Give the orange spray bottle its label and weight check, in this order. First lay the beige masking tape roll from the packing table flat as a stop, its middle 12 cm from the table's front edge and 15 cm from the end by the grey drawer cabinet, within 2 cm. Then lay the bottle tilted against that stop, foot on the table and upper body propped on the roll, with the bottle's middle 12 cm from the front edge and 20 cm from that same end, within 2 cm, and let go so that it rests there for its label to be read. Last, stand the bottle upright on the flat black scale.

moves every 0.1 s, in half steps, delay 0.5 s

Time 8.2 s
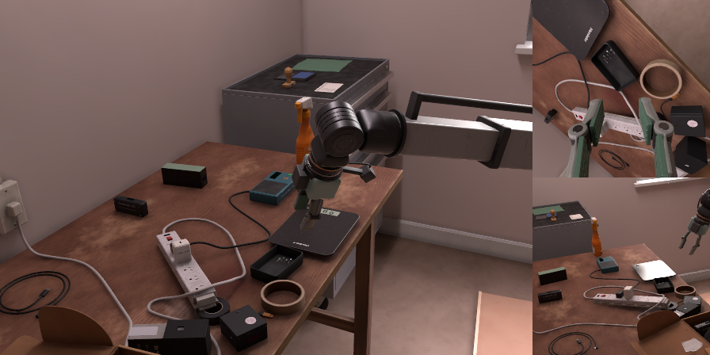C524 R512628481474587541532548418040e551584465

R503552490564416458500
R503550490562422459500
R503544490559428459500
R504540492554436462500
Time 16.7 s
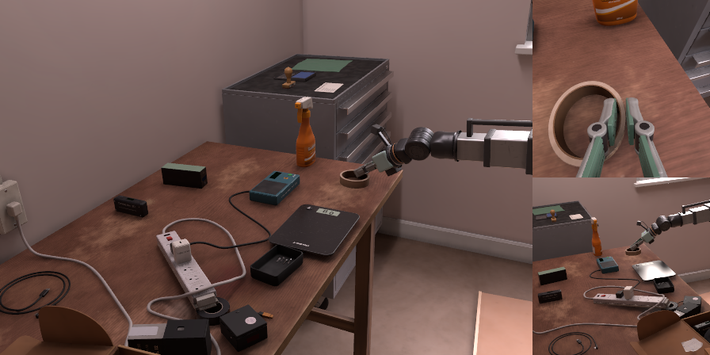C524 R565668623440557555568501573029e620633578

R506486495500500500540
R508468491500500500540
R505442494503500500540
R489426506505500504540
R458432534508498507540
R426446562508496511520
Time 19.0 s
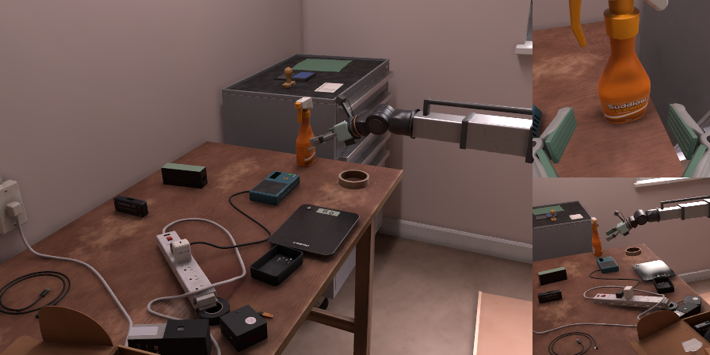C524 R536648647430542558564500577096e596624600

R457528539
R465522531
R479514518
hold
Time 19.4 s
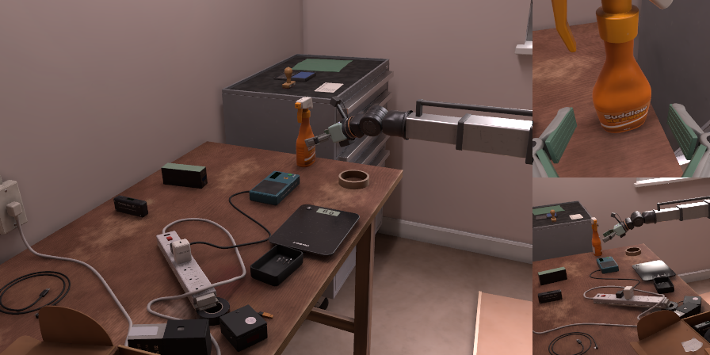C524 R531651653431542559566500576096e589627606

R497502502
hold
hold
R500500500500500500466
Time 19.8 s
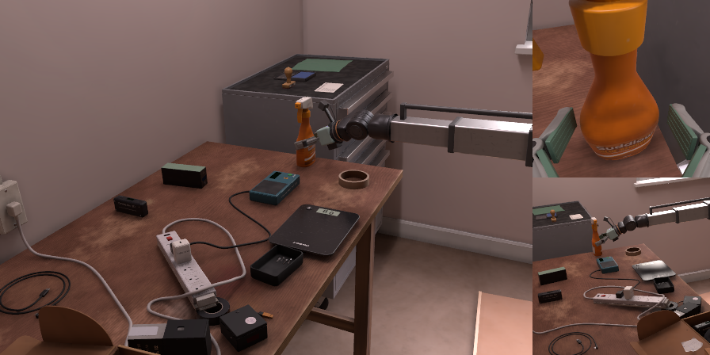C524 R524656659432542560566500575096e583631611

hold
hold
hold
hold
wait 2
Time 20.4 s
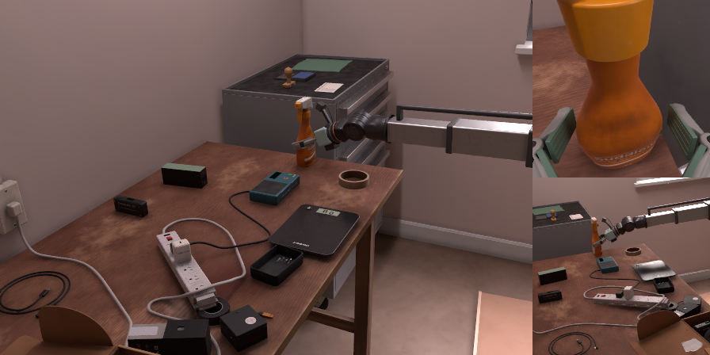C524 R523656660432542560566500575095e582631612

hold
R501486502496504498500
R501468502490508497500
R502442499484514495500
R504424492477520492500
R511432477471526491500
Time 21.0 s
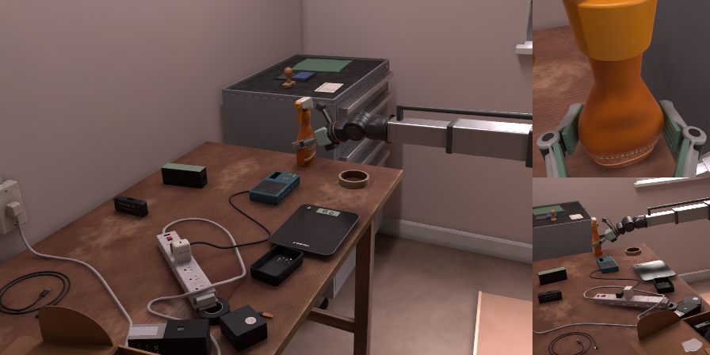C524 R523656660432542560566500575078e582631611

R517450463467528489500
R522468449466530491500
R524482442464530489500
R525488439464532489500
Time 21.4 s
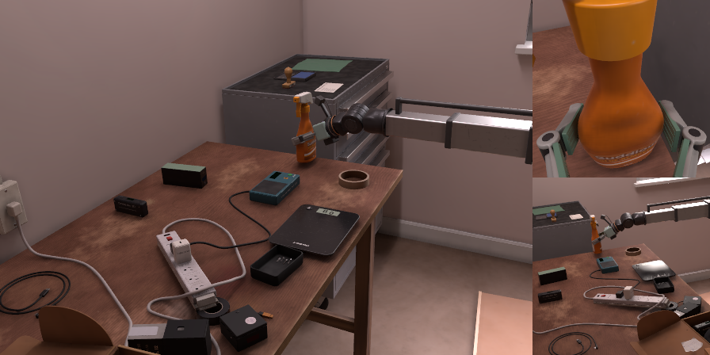C524 R523649660437549561571504570078e580622611

R525492439464532489500
R525494439464532489500
R525498437463530487500
R525500437462530488500
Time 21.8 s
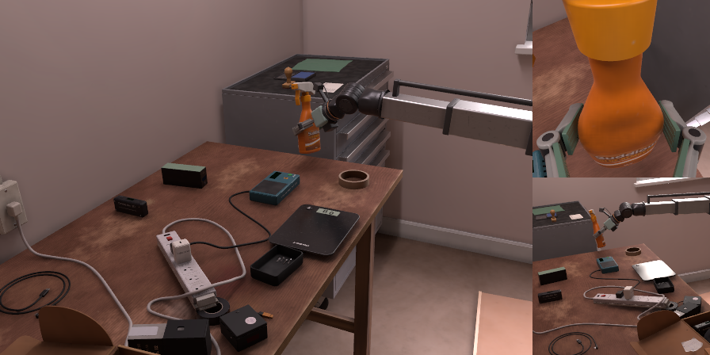C524 R526643653450564559582512556078e576609606

R525502437462530488500
R524506435464530489500
R526506434464530489500
R526508434464532489500
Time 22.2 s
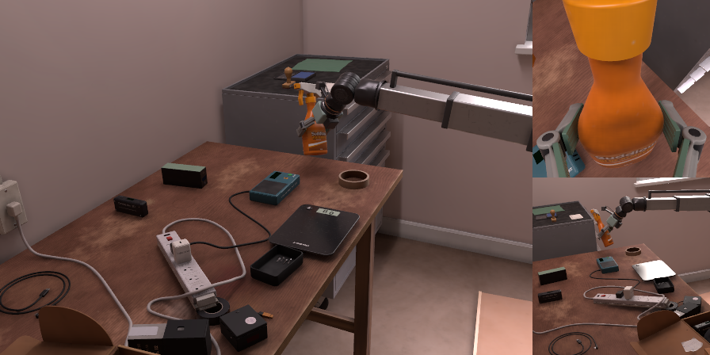C524 R530643643465578552591516537078e572601601

R526510434463532487500
R525514437463530487500
R524516435462530488500
R525520437463530490500
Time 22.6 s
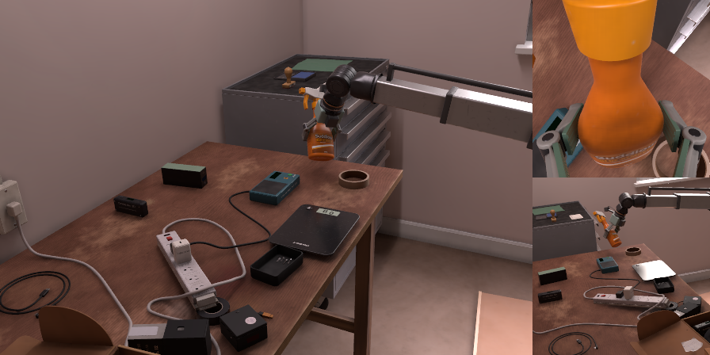C524 R534644632478589539597516517078e569596598

R524524438464530489500
R523528441463530487500
R522528442463530487500
R520530443462532488500
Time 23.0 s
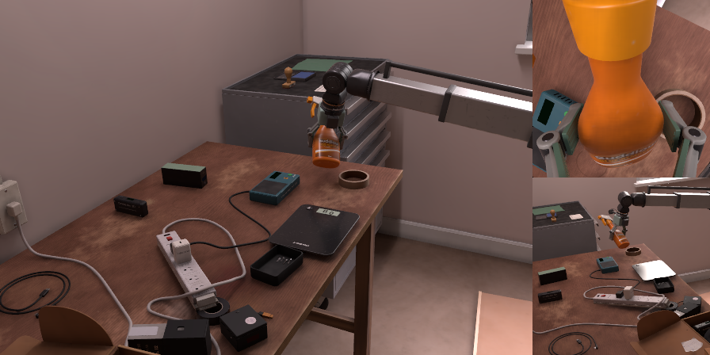C524 R538646622490597522599511497078e566595597

R520532446464532489500
R520536446464532489500
R519538449464530489500
R519538451464528489500
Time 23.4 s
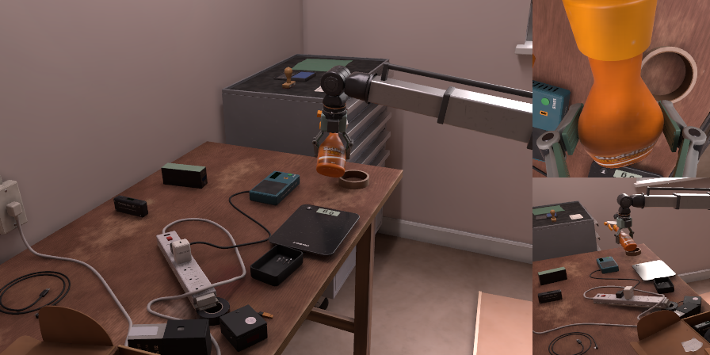C524 R542651612498600503598502478078e565598598

R517536455467526489500
R514530465474520492500
R510520473481516494500
hold
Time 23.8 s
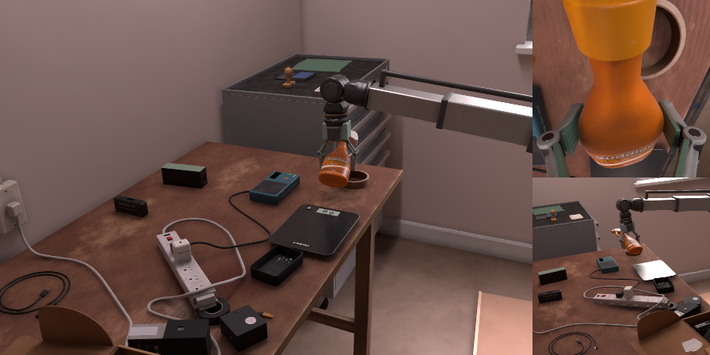C524 R545657603503598482592490461078e565604601

hold
hold
hold
R500508500
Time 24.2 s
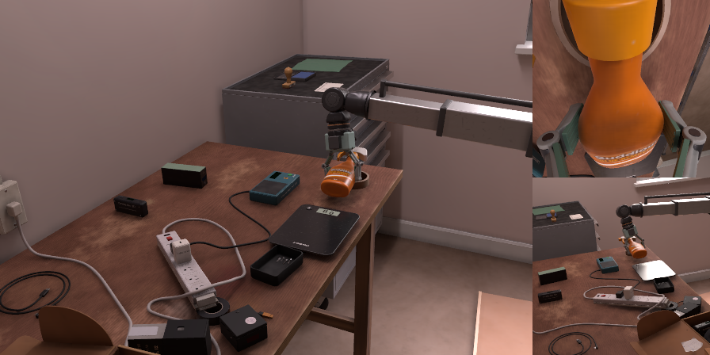C524 R548663596505594466585479453078e567611603

R500518500
R500526500
R500524500
R500516500
hold
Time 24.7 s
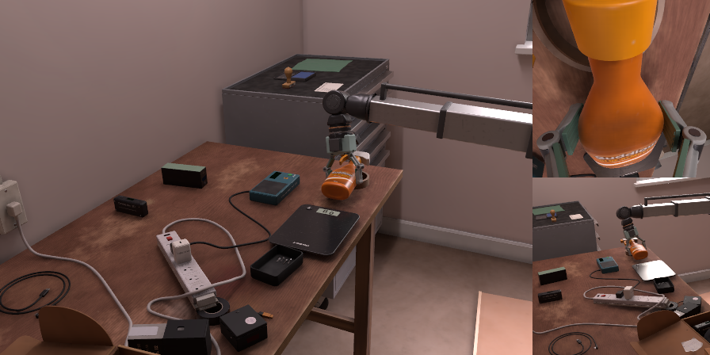C524 R548664595504593464584477451078e567612604

hold
R500508500500500500517
hold
hold
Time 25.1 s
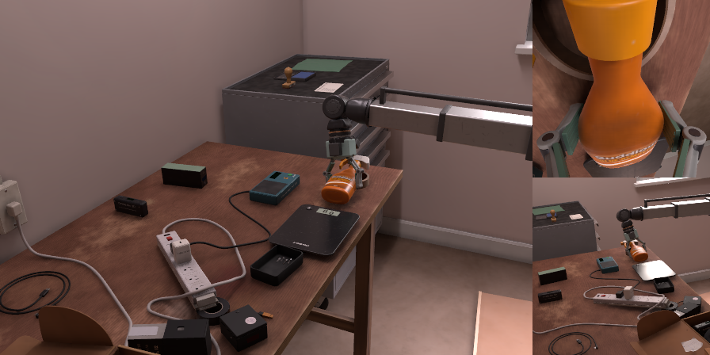C524 R548668595505593464584477451078e567616603

hold
hold
hold
hold
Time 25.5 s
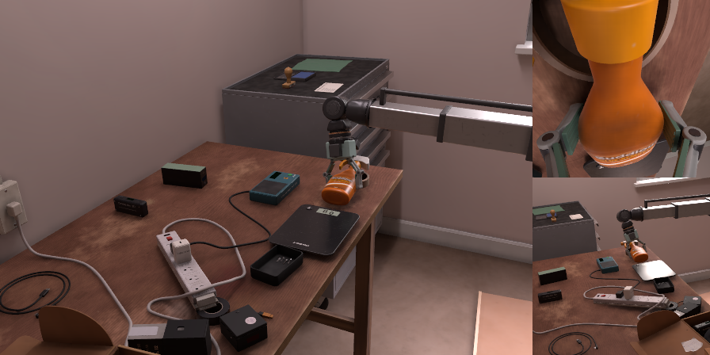C524 R548668595504593464584477452078e567616604

hold
R501488504
R500476510
R499456518
R499440523502500503500
R503424525507498512500
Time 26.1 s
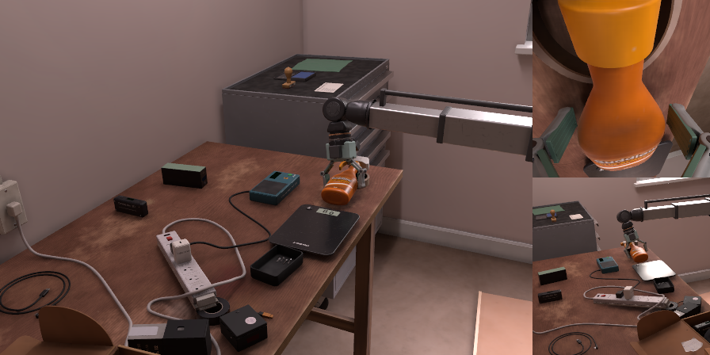C524 R548669595504593464584477451096e567617603

R511416522511498522500
R513422518512496526500
R514432512513496528500
R510448507511496522500
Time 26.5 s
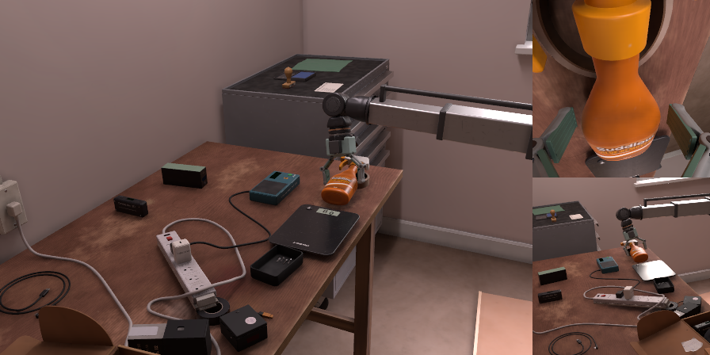C524 R548663598504593464584478451096e567612605

R508464507507498517500
R504478505
hold
R500498500501500502500
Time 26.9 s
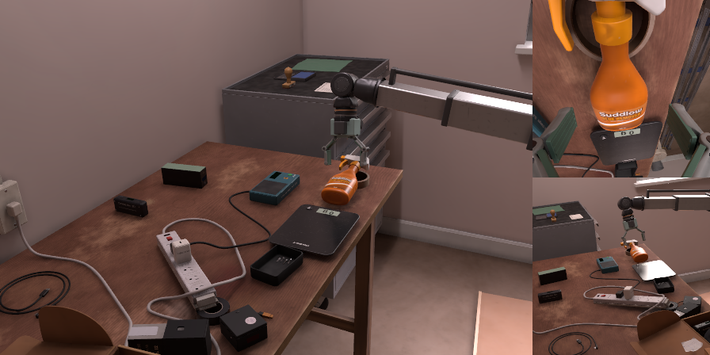C524 R549650601493595470587492452095e575599605

R500500500
hold
hold
hold
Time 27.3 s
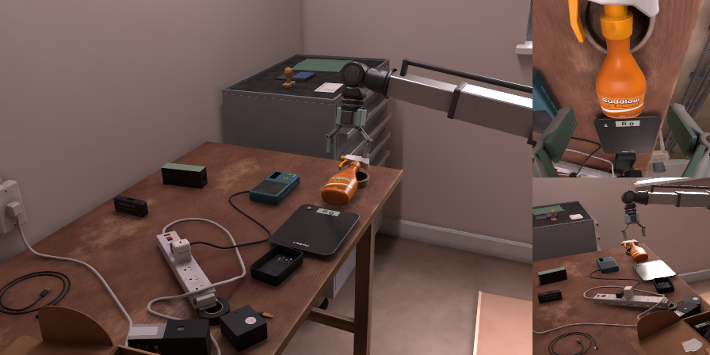C524 R550645602486595473588500453095e579595604

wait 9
R499516496
R497534492
R494560485
R491578482502500499500
R489586478
R489584478
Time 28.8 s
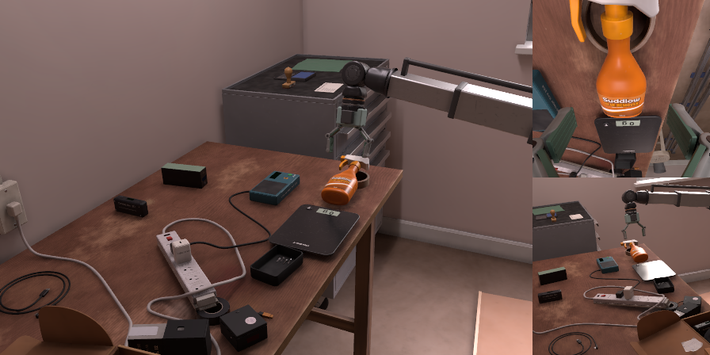C524 R550645602486595473588500453096e580595604

R490570480
R492554486
R496534491
hold
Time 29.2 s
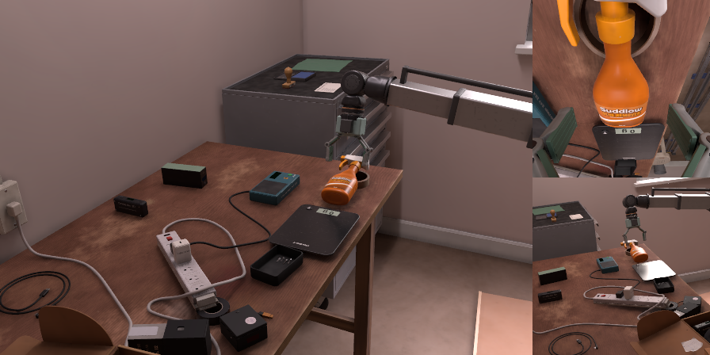C524 R550655599486595474588500453095e579605601

hold
hold
hold
R500500500500500500467
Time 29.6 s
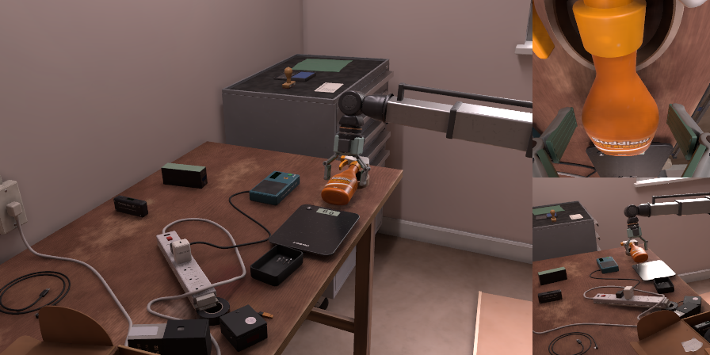C524 R548666596486596474588500453096e577614598

hold
hold
hold
hold
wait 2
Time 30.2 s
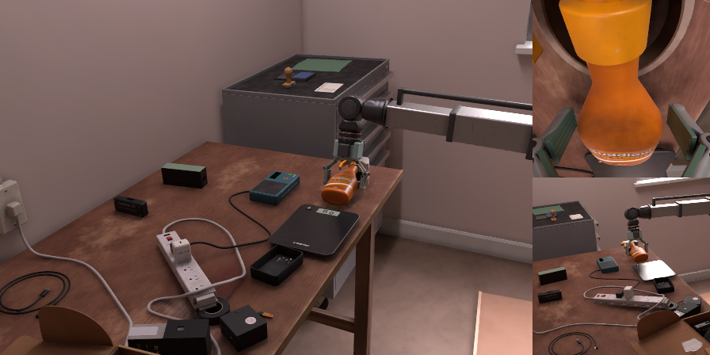C524 R548668596486596474588500453096e577615598

hold
R500484500504498502500
R499470498508494501500
R496452491518488504500
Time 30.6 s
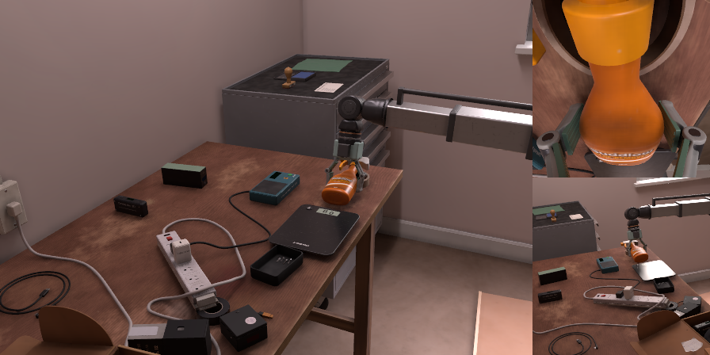C524 R548668596486596474588500453078e577615598

R490446480525482504500
R485448469534476505500
R479452461536474505500
R477456455539472506500
R476462453540472508500
R474464452540472508500
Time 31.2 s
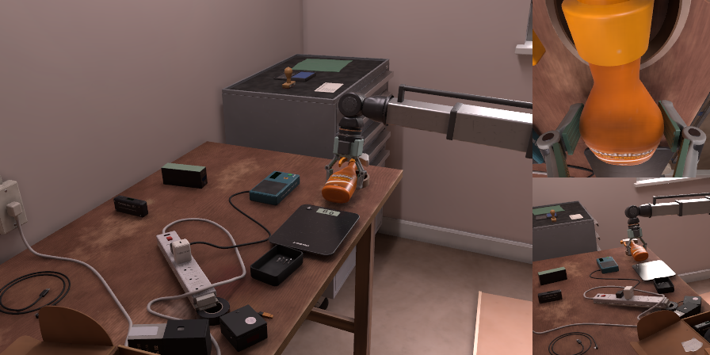C524 R547663595486597479590504456078e577609594

R475466449539472509500
R474470447538472507500
R472472446539472506500
R471474444539472506500
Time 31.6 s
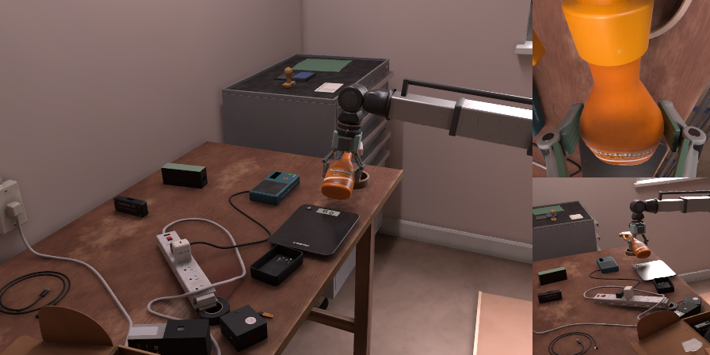C524 R544656589485599497595514472078e575602578

R470476443540472508500
R470478440539472509500
R470480440539472509500
R470484440539472506500
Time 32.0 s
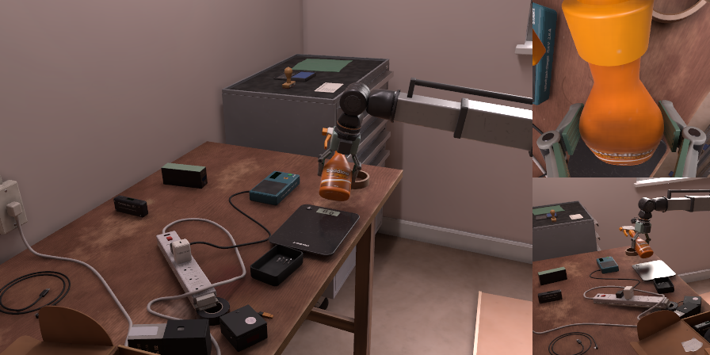C524 R540651581480597516597522492078e575600562

R470486440539472506500
R470488440539472506500
R472490441540472508500
R471492444539472509500
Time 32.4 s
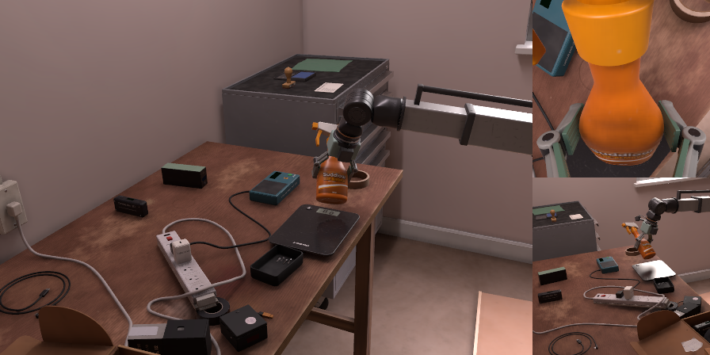C524 R535648572472590534596525512078e575601545

R472492446539472509500
R474494447538472507500
R474496447539472506500
R475498449539472506500
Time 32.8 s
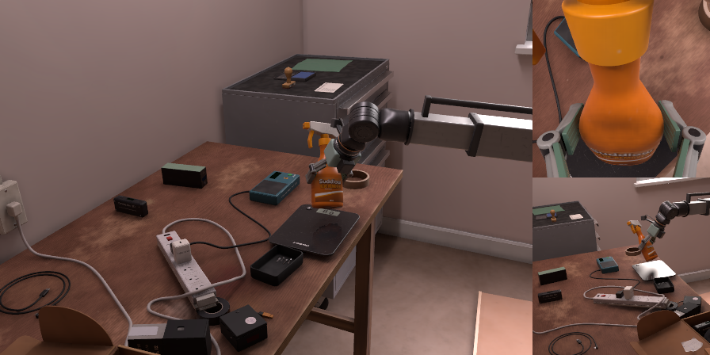C524 R529646562463579548591523533078e576605530

R476498451539472506500
R477500452536474505500
R481502457534476505500
R484500465526480505500
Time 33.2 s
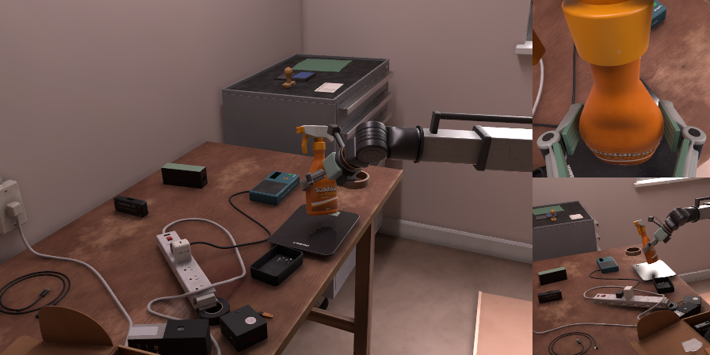C524 R525645553451566557584517552078e578611518

R488500474521484505500
hold
hold
R500498497
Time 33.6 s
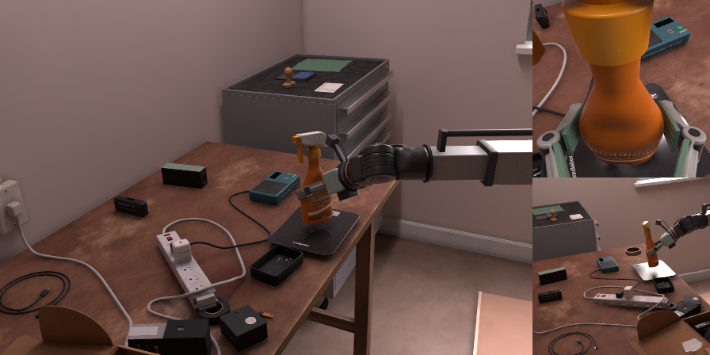C524 R521646545440551562574507567078e580618510

hold
hold
R502508499
R503520500
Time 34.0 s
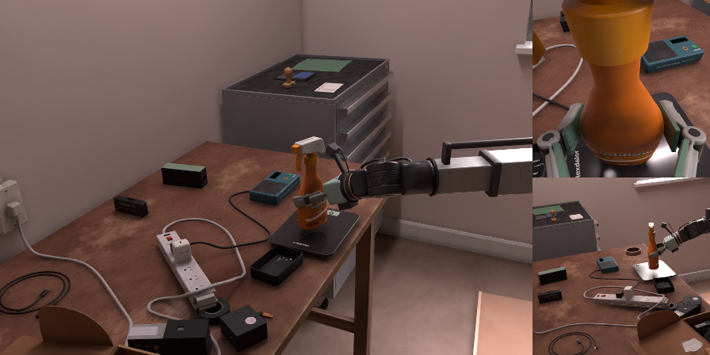C524 R518646541434542562568500573078e581622507

R500526500
R500526500
R500516500
hold
hold
